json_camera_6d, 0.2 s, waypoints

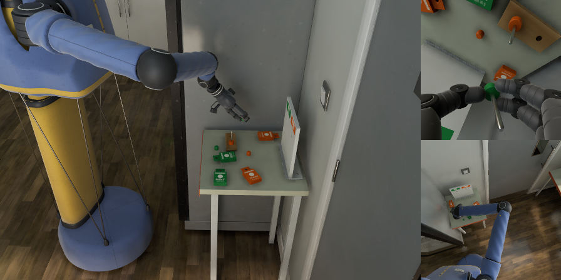R 151 -97 1723, 63 60 49, -38 -32 87, 12, tips 0 -19 158, 15 15 160, -15 16 161. Base. Camera 1073, 0 -81 -58
{"arm": {"position": [0.151, -0.097, 1.723], "rotation": [-0.676, 0.737, -0.021, -0.376, -0.319, 0.870], "gripper": 0.012, "thumb": [0.000, -0.019, 0.158], "index": [0.015, 0.015, 0.160], "middle": [-0.015, 0.016, 0.161]}, "base": [0.000, 0.000, 0.000]}

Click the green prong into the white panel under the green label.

{"arm": {"position": [0.163, -0.103, 1.705], "rotation": [-0.579, 0.804, 0.139, -0.276, -0.353, 0.894], "gripper": 0.000, "thumb": [0.000, -0.009, 0.152], "index": [0.015, 0.005, 0.156], "middle": [-0.015, 0.005, 0.155]}, "base": [0.000, 0.000, 0.000]}
